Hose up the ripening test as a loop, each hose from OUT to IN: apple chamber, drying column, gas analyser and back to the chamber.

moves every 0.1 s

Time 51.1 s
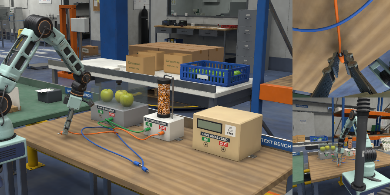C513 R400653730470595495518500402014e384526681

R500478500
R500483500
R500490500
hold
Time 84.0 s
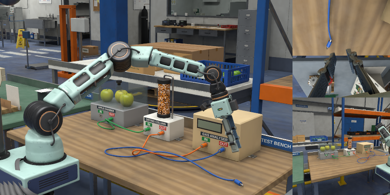C513 R583632612532594484544500590032e474553632

R503515482499530499500
R503519484499529499500
R503522486500528499500
R502524488500527500500
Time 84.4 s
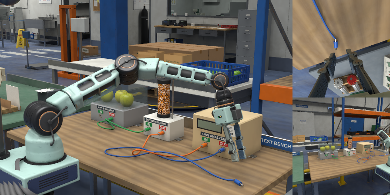C513 R584640605523593471579500562032e481566633

R502523490499524500500
R501515494499514499500
R500505499500504499500
hold
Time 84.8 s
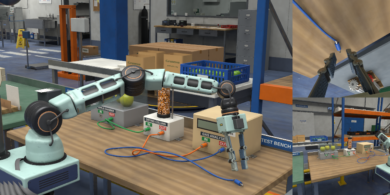C513 R584646602516593466591500542032e486575630

hold
R498507499499500500500
R496515499498500499500
R495522499497499499500
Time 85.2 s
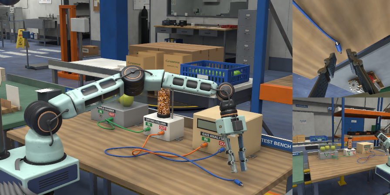C513 R584649601516592465591500542032e485575632

R496523499496499498500
R497521499
R499516500e499511507
R500509500e501507502
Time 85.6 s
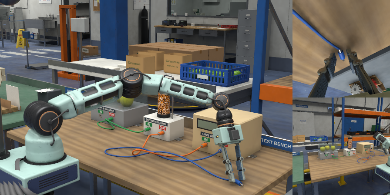C513 R582658601518591462590500543032e483579637

Re501502500
hold
R500500500
hold
R500502500
R500504500
hold
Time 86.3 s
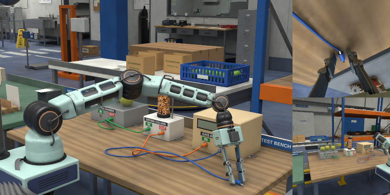C513 R583659601519591462590500543032e484580637

hold
R500503500
R500502500500500501490
R500502500500500501490
R500502500500500500468
